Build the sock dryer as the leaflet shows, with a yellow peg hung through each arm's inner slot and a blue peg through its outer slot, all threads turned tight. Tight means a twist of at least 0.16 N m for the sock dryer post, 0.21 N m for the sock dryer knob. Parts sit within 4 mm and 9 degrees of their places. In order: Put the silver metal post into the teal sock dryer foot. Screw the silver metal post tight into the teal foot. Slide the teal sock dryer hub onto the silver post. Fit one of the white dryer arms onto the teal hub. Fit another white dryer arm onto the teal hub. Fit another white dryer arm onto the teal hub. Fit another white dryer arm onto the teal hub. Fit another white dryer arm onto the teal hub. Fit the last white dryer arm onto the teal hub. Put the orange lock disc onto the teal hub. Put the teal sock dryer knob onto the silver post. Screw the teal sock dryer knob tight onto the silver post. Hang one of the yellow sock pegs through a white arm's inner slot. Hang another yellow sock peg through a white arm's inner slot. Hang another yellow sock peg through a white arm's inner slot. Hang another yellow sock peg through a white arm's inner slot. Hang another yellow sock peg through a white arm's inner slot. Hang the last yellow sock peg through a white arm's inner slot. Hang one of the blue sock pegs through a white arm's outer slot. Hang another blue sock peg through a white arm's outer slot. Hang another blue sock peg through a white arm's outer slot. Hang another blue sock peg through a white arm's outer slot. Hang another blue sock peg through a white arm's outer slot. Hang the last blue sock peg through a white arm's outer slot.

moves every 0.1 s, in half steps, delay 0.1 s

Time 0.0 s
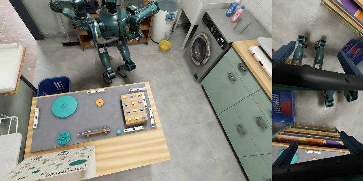C560 R427687474500600500585500552110e373662517 L512713481500600500415500448110e551671544

hold
R500498500 L500498500
R500490500e500490500 L500490500e500490500
R500480500e500478500 L500480500e500478500
R500470500e500468500 L500470500e500468500
R500462500e500462500 L500462500e500462500
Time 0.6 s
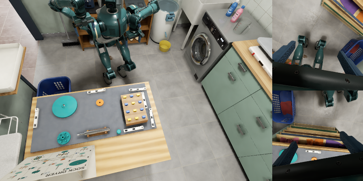C560 R427684474500600500585500552110e373659517 L512711481500600500415500448110e551669544

R500454500e502458499 L500454500e500458500
R500448500e504456500 L500448500e497456499
R500454500e503458501 L500454500e498458501
R500460500e500460500 L500460500e500460500
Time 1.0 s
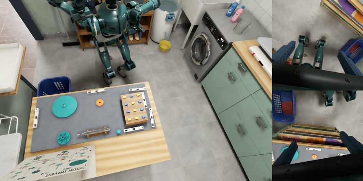C560 R427674474500600500585500552110e374650517 L512701481500600500415500448110e551660544

R500462500e498460501 L500462500e500460500
R500460500e500460500 L500460500e500460500
R500458500e500460500 L500458500e500460500
R500460500e500460500 L500460500e500460500
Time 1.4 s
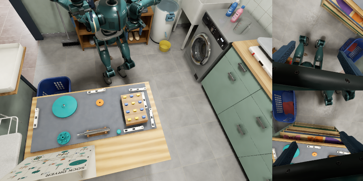C560 R427665474500600500585500552110e374641517 L512692481500600500415500448110e551651544

R500460500e500460500 L500462500e500460500
R500462500e500460500 L500462500e500460500
R500460500e500460500 L500460500e500460500
R500462500e500462500 L500462500e502462499
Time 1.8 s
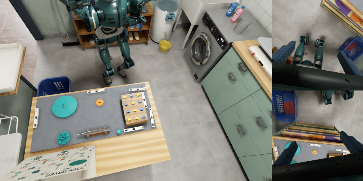C560 R427656474500600500585500552110e374632517 L512683481500600500415500448110e551642544

R500460500e500462500 L500460500e500462500
R500464500e500462500 L500464500e500462500
R500464500e500462500 L500464500e500462500
R500462500e500462500 L500462500e500462500
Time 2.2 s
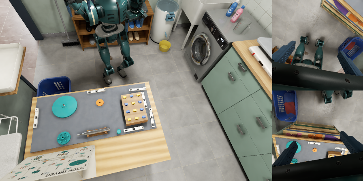C560 R427647474500600500585500552110e374624517 L512674481500600500415500448110e551633544

R500460500e500462500 L500460500e500462500
R500460500e500462500 L500460500e500462500
R500464500e500462500 L500464500e500462500
R500464500e500462500 L500464500e500462500
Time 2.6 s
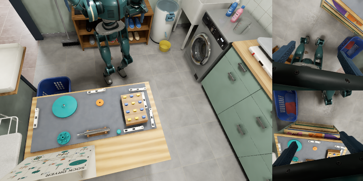C560 R427638474500600500585500552110e374615517 L512665481500600500415500448110e551625544

R500464500e497462499 L500464500e502462499
R500468500e496462500 L500468500e504462498
R500478500e496468500 L500478500e504468500
R500488500e497484499 L502488499e503482501
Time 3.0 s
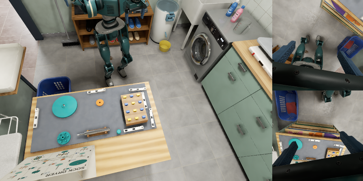C560 R427631474500600500585500552110e373606517 L512658481500600500415500448110e551616544

hold
R500498500 L500498500
hold
hold
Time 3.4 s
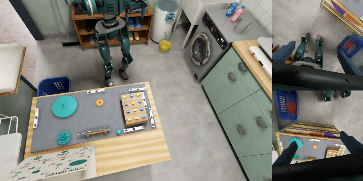C560 R427629474500600500585500552110e373604517 L512656481500600500415500448110e551614544

hold
B502499500
B509494501
B520487503
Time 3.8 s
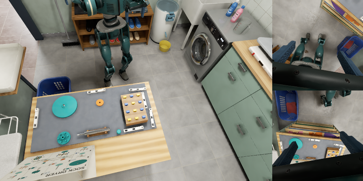C560 R427629473500600500585500552110e373604517 L512656481500600500415500448110e551614544

B532480505
B540475506
B546471507
B550468507
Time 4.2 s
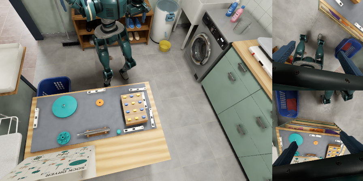C560 R428629455500600500584500554110e374604501 L513656464500600500416500446110e552614530

B551468507
B549469507
B544472507
B538476506
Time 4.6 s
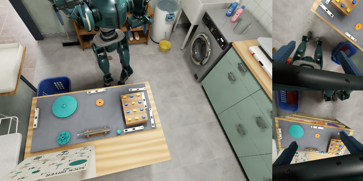C560 R431629427500600500583500556110e375604472 L516656438500600500417500444110e552614506

B529482504
B519488502
hold
B501499501
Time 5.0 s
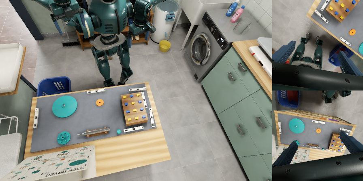C560 R432629413500600501583499556110e376604455 L517656425500600500417500444110e553614491

hold
B501499500
B503498500
B505498500
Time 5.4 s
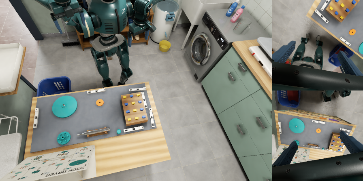C560 R432629414500600500582500557110e376604455 L517656426500600500418500443110e553614490

B505497501
B505497501
B505496501
B506496501
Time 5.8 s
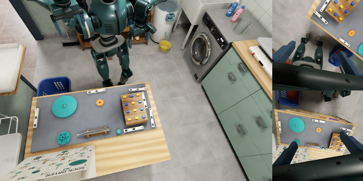C560 R433629411500600500582500557110e377604452 L517656423500600500418500443110e553614488

B507496501
B507496501
B507495501
B508495501
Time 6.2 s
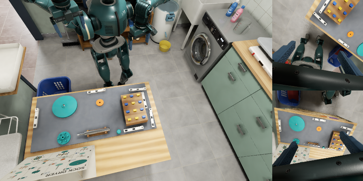C560 R433629408500600500582500557110e377604449 L518656420500600500418500443110e554614485

B508495501
B509494501
B509494501
B509495501
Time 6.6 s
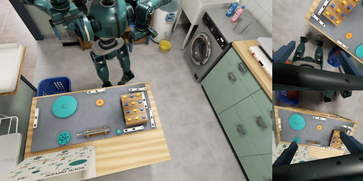C560 R434629403500600500582500557110e377604444 L518656415500600500418500443110e554614481

B509495502
B509494502
B508494501
B508494501
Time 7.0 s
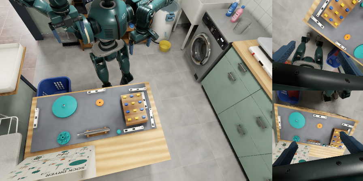C560 R434629398500600500582500558110e378604439 L519656411500600500418500442110e554614477

B508495501
B508495501
B508495501
B508495501
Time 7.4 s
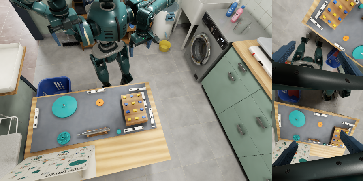C560 R435629394500600500582500558110e378604434 L519656407500600500418500442110e554614473

B507496501
B507496501
B506496501
B505496501
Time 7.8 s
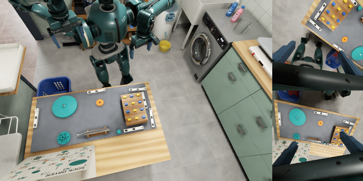C560 R435629390500600500581500558110e379604430 L520656403500600500419500442110e555614469

B504497501
B504498501
B504498500
hold
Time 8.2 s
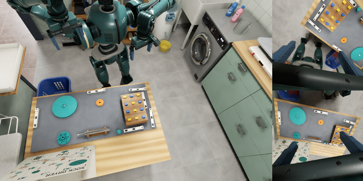C560 R436629388500600500581500558110e379604427 L520656401500600500419500442110e555614467

B502499500
hold
hold
hold
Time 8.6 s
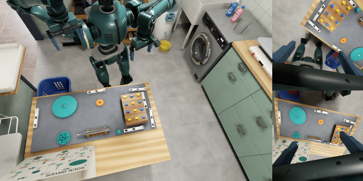C560 R436629387500600500581500558110e379604426 L520656400500600500419500442110e555614466

hold
hold
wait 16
R498500496501504497500
R494500491502512495500
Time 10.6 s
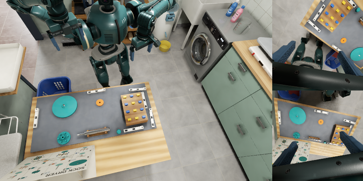C560 R436629387501600500581499558110e379604426 L520656400500600500419500442110e555614466

R491502489501518493500
R490504485503522490500
R487504479504528488500
R483504474507536484500e479520491
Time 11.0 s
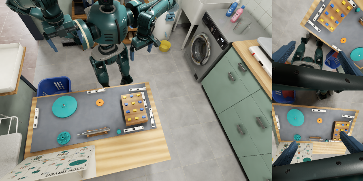C560 R434630384507600502589493545110e377606426 L520656400500600500419500442110e555614466

R479506470508542482500e476526488
R477510464510546481500e477526490
R476512462513550480500e474530489
R475516459517556478500e473532487
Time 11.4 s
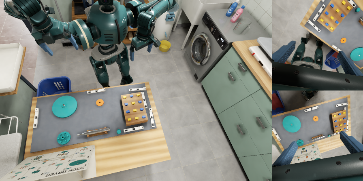C560 R429631377522597504597478512110e372611424 L520656400500600500419500442110e555614466

R470520454521560478500e473536487
R469526450526564479500e474540485
R469532446530566477500e474544483
R469538446534568478500e474546483
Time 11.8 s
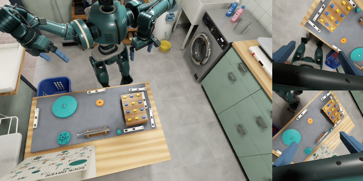C560 R423637366541591506585464462110e366619421 L520656400500600500419500442110e555614466

R469544444539570478500e475550482
R470552441543572478500e478552479
R473560440550570480500e482554477
R478568440555570480500e486556471
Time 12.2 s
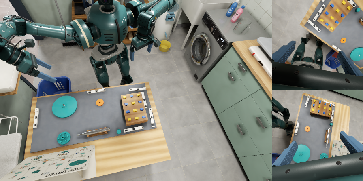C560 R416647353560580506545473415110e361630416 L520656400500600500419500442110e555614466

R484574440560570482500e490558470
R489580442563568485500e494558468
R495588444566566486500e497558471
R502594447568564487500e502560467
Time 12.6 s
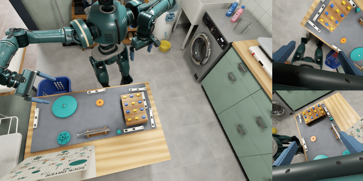C560 R413665340573568506493516402110e359643410 L520656400500600500419500442110e555614466

R510596451572560490500e508556467
R518598454573558494500e514552460
R524602458574554496500e517552463
R531602464573552499500e522546463
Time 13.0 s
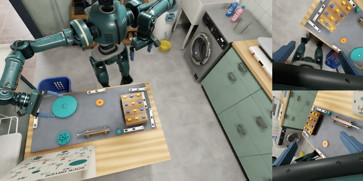C560 R416687329580560506456565438110e360656402 L520656400500600500419500442110e555614466

R537600468572550501500
R541598473571548506500
R542596476568546507500e529540465
R544592480565544510500e531528466
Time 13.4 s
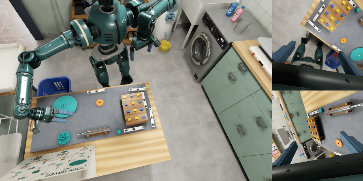C560 R424709323581558508442582500110e366667393 L520656400500600500419500442110e555614466

R545584484561540512500e536524466
R547578488557538513500e537526470
R544574491554536515500e536524472
R540570492550534516500e539518473
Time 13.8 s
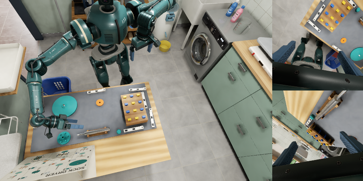C560 R434728320579561511443564553110e374674386 L520656400500600500419500442110e555614466

R540562492544534517500e535514475
R538556493539532517500e536510477
R535548495535530518500
R530540494531526518500
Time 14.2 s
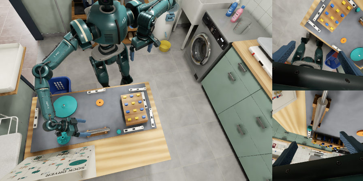C560 R443741318573567513455534582110e383677380 L520656400500600500419500442110e555614466

R526536494528524515500
R523532493523524514500e528502484
R519526494518520512500e524496486
R517520495515518511500
